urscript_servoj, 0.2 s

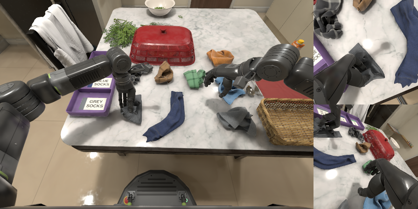R joints 73 67 -71 118 72 -57 16, 464 -232 132, 0 0 -100, 82 57 0, 57, tips 15 11 124, 21 82 125, 4 83 125, -13 83 122, -27 85 109. L joints 73 30 -78 89 80 -95 58, 422 112 41, -73 -2 -69, -69 -1 73, 2, tips 15 -39 123, 16 -57 126, 3 -55 125, -13 -49 122, -28 -51 109. Torso joints 245. Base. Head 0 52. Camera 108 -1 561, 55 0 -84, 0 -100 0
servoj([1.2742, 1.1707, -1.2352, 2.0509, 1.2604, -0.9974, 0.2880]) # right
rq_move(105) # right
set_thumb([0.015, 0.011, 0.124]) # right
set_index([0.021, 0.082, 0.125]) # right
set_middle([0.004, 0.083, 0.125]) # right
set_ring([-0.013, 0.083, 0.122]) # right
set_little([-0.027, 0.085, 0.109]) # right
servoj([1.2778, 0.5323, -1.3697, 1.5522, 1.3915, -1.6503, 1.0157]) # left
rq_move(249) # left
set_thumb([0.015, -0.039, 0.123]) # left
set_index([0.016, -0.057, 0.126]) # left
set_middle([0.003, -0.055, 0.125]) # left
set_ring([-0.013, -0.049, 0.122]) # left
set_little([-0.028, -0.051, 0.109]) # left
set_torso([0.245])
set_base([0.000, 0.000, 0.0000])
set_head([0.0008, 0.9063])

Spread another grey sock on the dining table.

servoj([1.2759, 1.1715, -1.2340, 2.0522, 1.2617, -0.9989, 0.2882]) # right
rq_move(106) # right
set_ring([-0.012, 0.083, 0.122]) # right
set_little([-0.028, 0.084, 0.109]) # right
servoj([1.2889, 0.5517, -1.3835, 1.5971, 1.3454, -1.6141, 1.0848]) # left
rq_move(255) # left
set_thumb([0.019, -0.068, 0.109]) # left
set_index([0.019, -0.038, 0.118]) # left
set_middle([0.004, -0.047, 0.121]) # left
set_ring([-0.013, -0.050, 0.122]) # left
set_base([0.000, 0.000, 0.0001])
set_head([-0.0015, 0.9043])
